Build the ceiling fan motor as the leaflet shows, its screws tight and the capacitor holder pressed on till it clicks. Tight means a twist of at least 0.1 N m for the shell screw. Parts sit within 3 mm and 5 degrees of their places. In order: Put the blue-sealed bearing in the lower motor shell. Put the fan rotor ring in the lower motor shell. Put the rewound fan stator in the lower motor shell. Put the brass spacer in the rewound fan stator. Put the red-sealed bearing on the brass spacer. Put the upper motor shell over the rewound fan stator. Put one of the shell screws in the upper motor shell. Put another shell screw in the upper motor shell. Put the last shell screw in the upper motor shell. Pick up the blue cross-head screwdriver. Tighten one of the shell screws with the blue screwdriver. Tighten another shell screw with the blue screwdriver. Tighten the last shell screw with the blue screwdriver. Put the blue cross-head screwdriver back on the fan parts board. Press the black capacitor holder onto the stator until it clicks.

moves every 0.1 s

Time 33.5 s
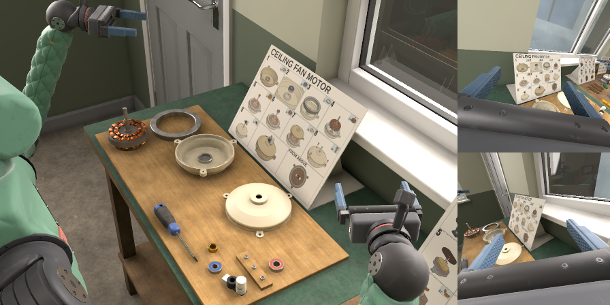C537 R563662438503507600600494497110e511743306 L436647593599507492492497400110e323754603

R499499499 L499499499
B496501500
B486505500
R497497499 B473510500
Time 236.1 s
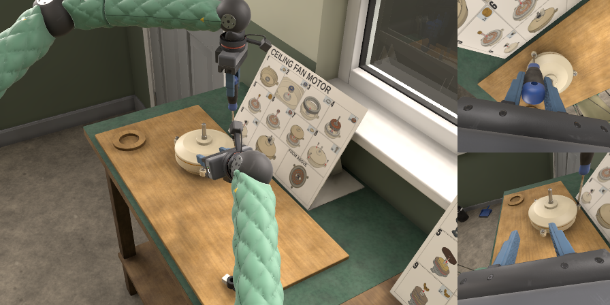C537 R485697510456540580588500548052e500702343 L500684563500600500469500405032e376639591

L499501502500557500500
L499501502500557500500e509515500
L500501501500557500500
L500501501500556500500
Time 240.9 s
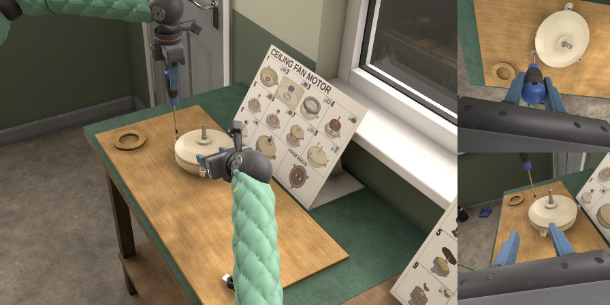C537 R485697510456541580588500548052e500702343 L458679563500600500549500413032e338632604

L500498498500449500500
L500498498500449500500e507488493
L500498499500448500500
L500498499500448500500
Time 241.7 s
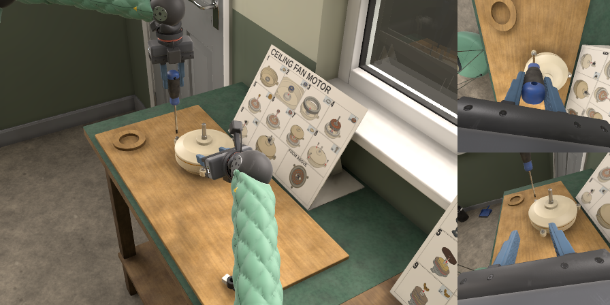C537 R485697510456541580588500548052e500702343 L459679563500600500595500531032e337621599

hold
hold
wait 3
L500499499
hold
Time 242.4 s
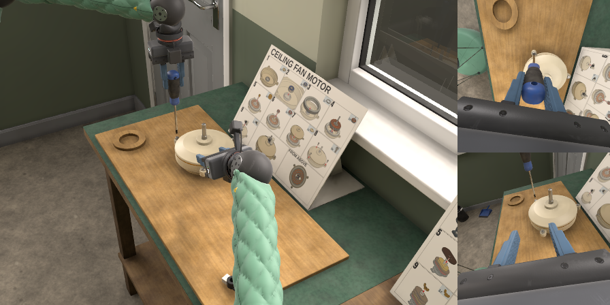C537 R485697510456541580588500548052e500702343 L459679563500600500594500535032e337621599

hold
hold
L498502499
L498507499
L499508500
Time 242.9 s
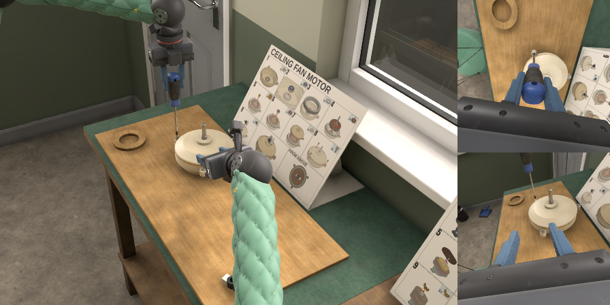C537 R485697510456541580588500548052e500702343 L459680563500600500594500535032e337622599

L499506500
L499503499
hold
hold
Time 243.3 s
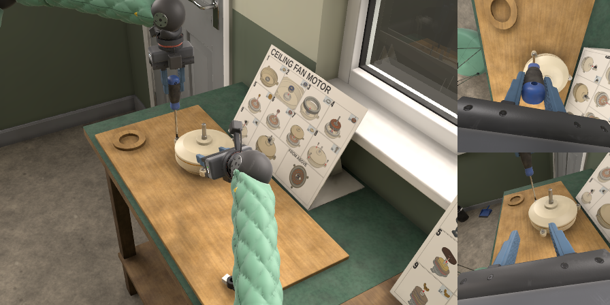C537 R485697510456541580588500548052e500702343 L459682563500600500594500535032e338622599

L499500500
L499500500500503500500
L498500500500522500500
L498500500500542500500e508513505
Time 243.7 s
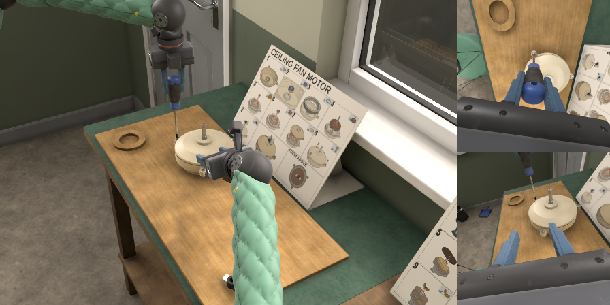C537 R485697510456541580588500548052e500702343 L459682563500600500597500523032e338624600

L497500500500551500500
L497500500500553500500
L497500501500554500500e507518506
L498500501500554500500
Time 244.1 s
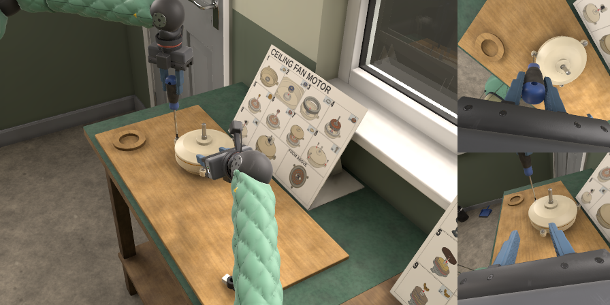C537 R485697510456541580588500548052e500702343 L459682563500600500585500448032e338629603

L498500501500553500500e508515505
L498500501500554500500
L498500501500553500500
L498500502500552500500e507515504
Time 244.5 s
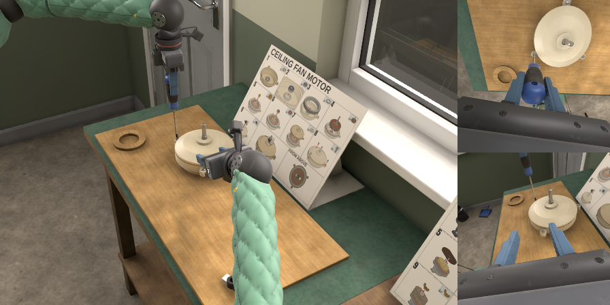C537 R485697510456541580588500548052e500702343 L458682563500600500533500405032e339635605

L499500502500552500500
L499500501500553500500e508514503
L500500501500553500500
L500500501500554500500e509514503
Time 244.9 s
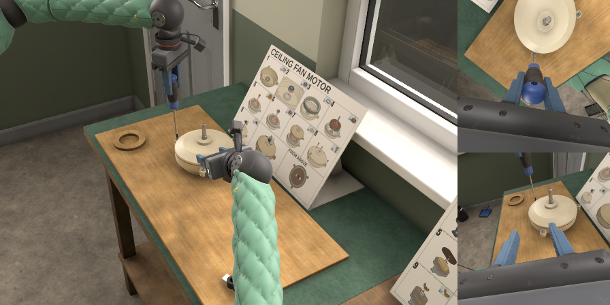C537 R485697510456541580588500548052e500702343 L458682564500600500457500410032e340640607

L500500501500553500500
L500500501500552500500e508512502
L500500501500552500500
L501500500500554500500e509511501
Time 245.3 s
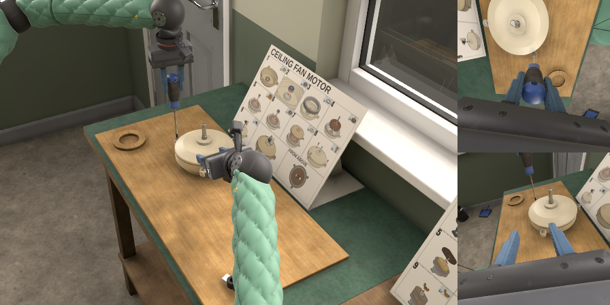C537 R485697510456541580588500548052e500702343 L459682564500600500403500476032e341644608

L501500500500553500500
L501500499500553500500
L500500499500553500500e509512501
L500500499500552499500
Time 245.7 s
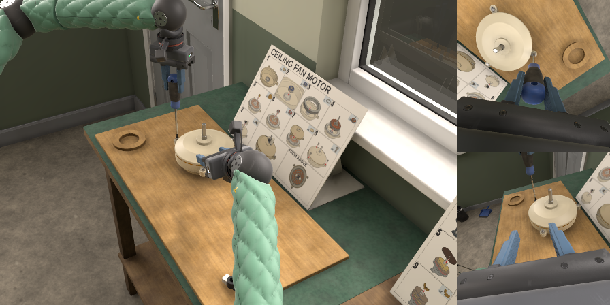C537 R485697510456541580588500548052e500702343 L460683564500600500414500551032e343648608

L500500498500554499500
L500500498500554500500e511511500
L500500498500552500500
L499500498500550500500e508509500
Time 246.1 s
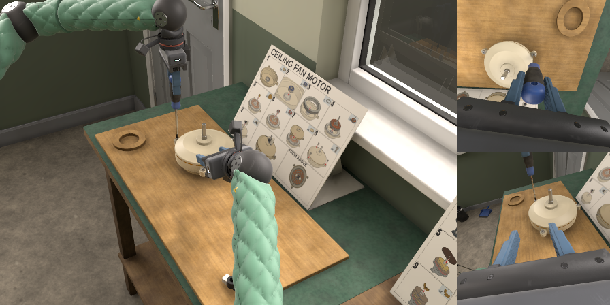C537 R485697510456541580588500548052e500702343 L460683564500600500467500594032e344652609

L499500498500532500500
hold
hold
L499500500500500500500
hold
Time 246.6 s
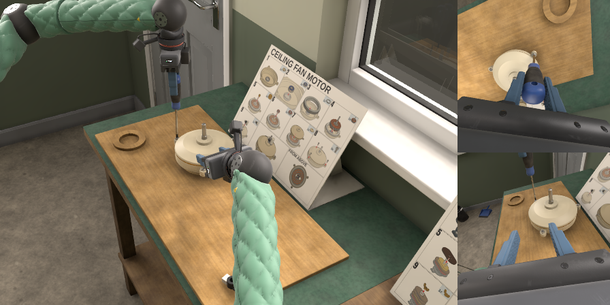C537 R485697510456541580588500548052e500702343 L460683564500600500505500600032e345653609

hold
L499498499500498500500
L499497499500492500500
L499496500500474500500
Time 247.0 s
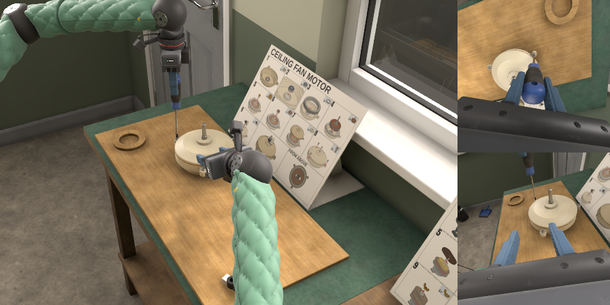C537 R485697510456541580588500548052e500702343 L460682564500600500495500600032e345653609

L499497501500456500500e503495498
L498497501500448500500
L498498501500445500500e501492498
L498499500500445500500
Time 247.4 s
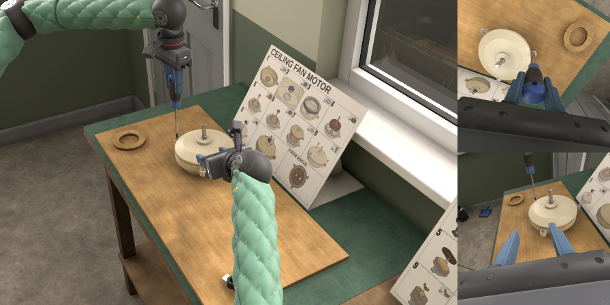C537 R485697510456541580588500548052e500702343 L460682564500600500427500569032e343650609

L498498500500445500500
L497498500500445500500e501492497
L497498500500445500500
L497498499501445500500
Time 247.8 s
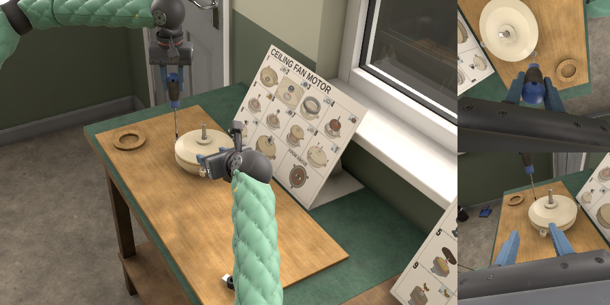C537 R485697510456541580588500548052e500702343 L459682565500600500400500494032e341645608

L498499499501445500500e503492497
L498498499500445500500
L498498498500445500500e502490496
L498499498501446500500
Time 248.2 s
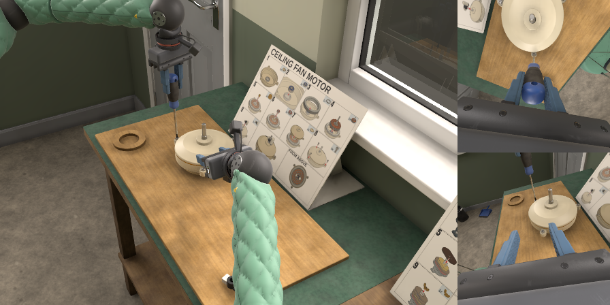C537 R485697510456541580588500548052e500702343 L458682564500600500436500423032e340641607

L498498498501446500500
L498498498500446500500e503491496
L499498498500445500500
L499498498500446500500e505488494
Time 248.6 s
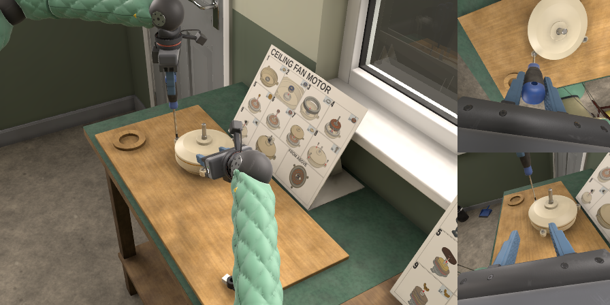C537 R485697510456541580588500548052e500702343 L458682563500600500511500401032e339636605

L499498498500445500500
L499498498501445500500
L500498498501446500500e507488493
L501498498500445500500
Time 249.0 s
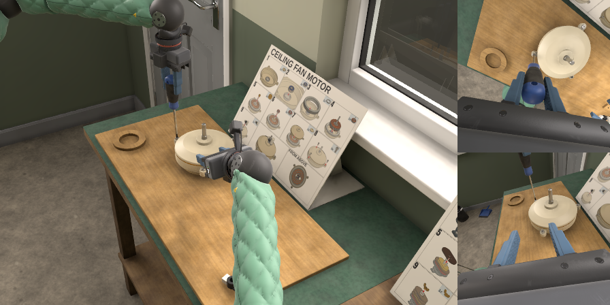C537 R485697510456541580588500548052e500702343 L459682563500600500579500439032e338631603

L501498499500446500500e506488493
L500499499500445500500
L500498499500449500500e506487492
L500501499500468500500
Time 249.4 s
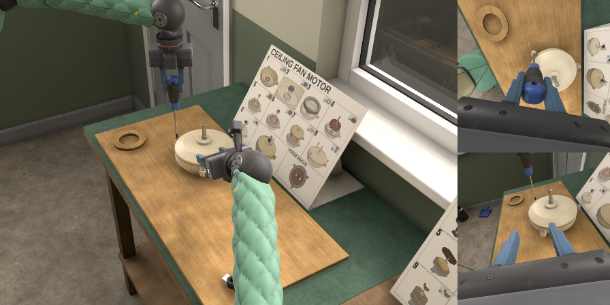C537 R485697510456541580588500548052e500702343 L459682563500600500599500510032e338624600

L500502500500492500500
L499502500500521500500
L498501500500544500500
L497501500500554500500e507518507
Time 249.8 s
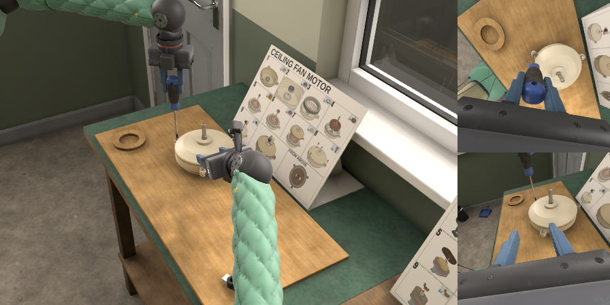C537 R485697510456541580588500548052e500702343 L459683563499600500596501473032e338627601

L497501501500557500500
L497501501500558500500e507518506
L498501501500557500500
L498501501500557500500e506517506
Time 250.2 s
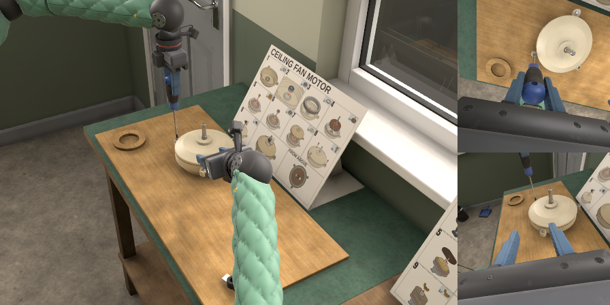C537 R485697510456541580588500548052e500702343 L458683563500600500545500411032e339633604

L498501502500558500500
L499501502500558500500e507516505
L499501502500557500500
L499501501500557500500e508516504
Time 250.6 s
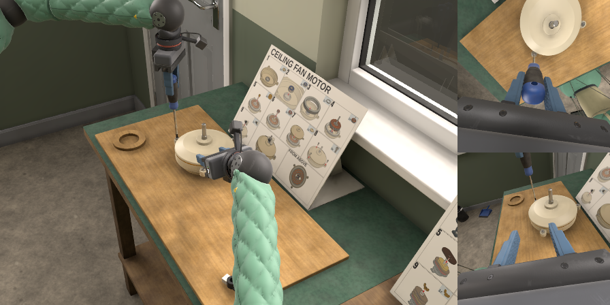C537 R485697510456541580588500548052e500702343 L458683564500600500464500407032e340638606

L500501501500557500500
L500501501500558500500e509515503
L500501501500557500500
L500501501500557500500e508513502
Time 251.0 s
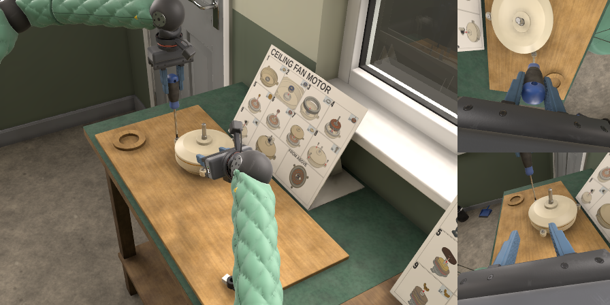C537 R485697510456541580588500548052e500702343 L459683564500600500407500464032e341643608

L501501500500557500500
L501501500500557500500e508513502
L501501499500558500500
L500501499500557500500e510513501
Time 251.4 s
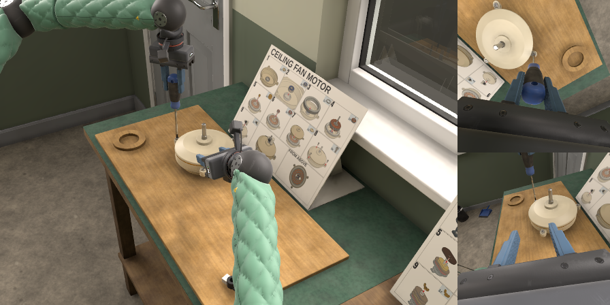C537 R485697510456541580588500548052e500702343 L460683564500600500411500545032e342647608

L500501499500556500500
L500501499500556500500e509512501
L500501498500557500500
L499501498500558500500e508512501
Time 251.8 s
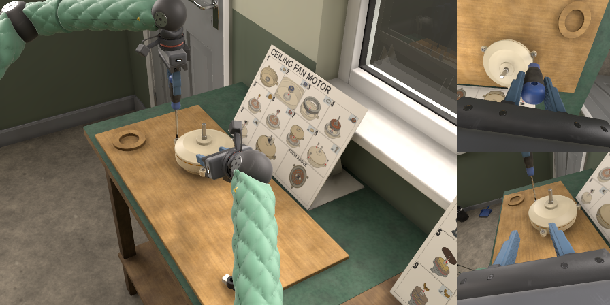C537 R485697510456541580588500548052e500702343 L460683564500600500462500593032e344651609

L499501498500554500500
L499501499500534500500
hold
hold
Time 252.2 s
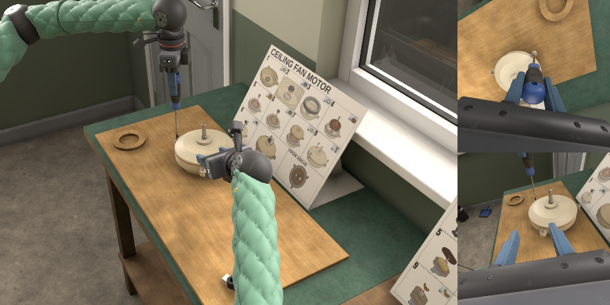C537 R485697510456541580588500548052e500702343 L460683563500600500512500599032e345654609

L499501499500501500500
hold
L499499500500499500500
L499497500500493500500
L499496500500475500500e503496498
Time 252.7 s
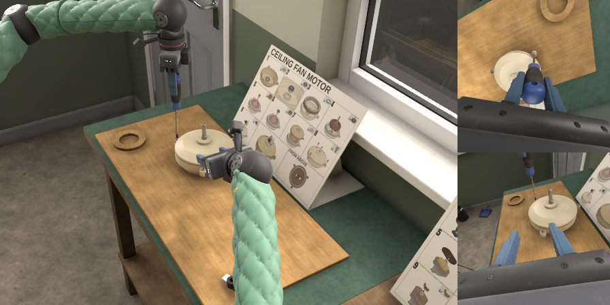C537 R485697510456541580588500548052e500702343 L460683564500600500510500599032e345654609

L498497500500457500500e501493498
L498497501500448500500
L498498501500446500500e502494498
L498499501500445500500
